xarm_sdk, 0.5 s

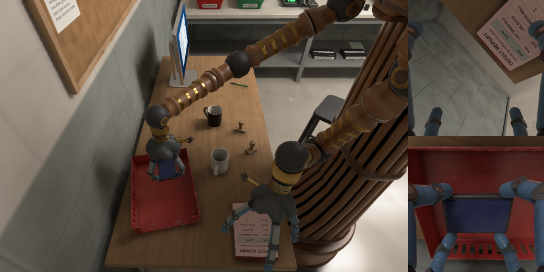R 768 143 838, 0 0 -100, 53 85 0, 104, tips 0 -62 178, 62 -1 178, -2 62 178, -64 1 179. L 431 452 918, 19 32 -93, 2 -95 -32, 195, tips 0 110 179, 110 0 179, 0 -110 179, -110 0 179. Camera 588 765 1670, 2 -69 -72, -100 -2 -1
right.set_servo_cartesian([768.4, 142.9, 837.6, -179.8, 0.2, 147.9])
right.set_gripper_position(453)
right.move_thumb(0.0, -61.5, 178.4)
right.move_index(61.6, -0.7, 178.2)
right.move_middle(-1.6, 62.3, 178.5)
right.move_ring(-63.6, 0.6, 178.6)
left.set_servo_cartesian([430.8, 452.0, 917.9, -161.1, -10.5, -2.2])
left.set_gripper_position(850)
left.move_thumb(0.0, 109.7, 178.8)
left.move_index(109.8, 0.0, 178.8)
left.move_middle(0.0, -109.8, 178.8)
left.move_ring(-109.8, 0.0, 178.8)

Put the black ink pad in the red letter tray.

right.set_servo_cartesian([768.5, 142.6, 787.8, -179.8, 0.2, 147.8])
right.set_gripper_position(387)
right.move_thumb(-1.0, -52.5, 176.4)
right.move_index(49.6, 7.1, 176.1)
right.move_middle(6.4, 49.3, 175.5)
right.move_ring(-48.6, -8.2, 175.6)
left.set_servo_cartesian([430.7, 451.9, 918.0, -161.1, -10.6, -2.2])
